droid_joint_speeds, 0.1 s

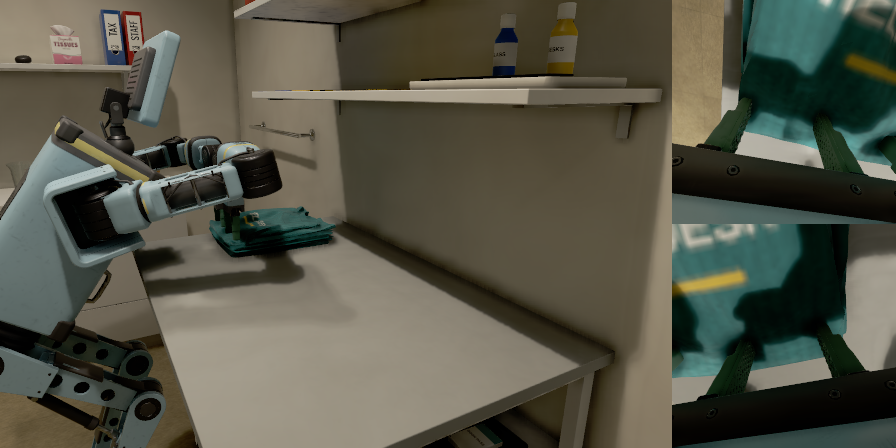R joints 140 24 -94 115 102 -86 92, 426 -54 842, 0 0 -100, -3 -100 0, 66. L joints 134 33 -88 118 98 -93 82, 440 104 841, 1 0 -100, -5 -100 0, 66. Torso joints 253. Base. Camera 31 -1339 1236, 48 83 -27, 86 -50 0

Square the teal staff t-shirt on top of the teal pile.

[-0.02, -0.01, -0.01, 0.00, -0.02, 0.01, 0.00, 0.40, -0.03, 0.00, -0.02, 0.00, -0.03, 0.02, 0.00, 0.40, 0.000, 0.000, 0.000, 0.00]
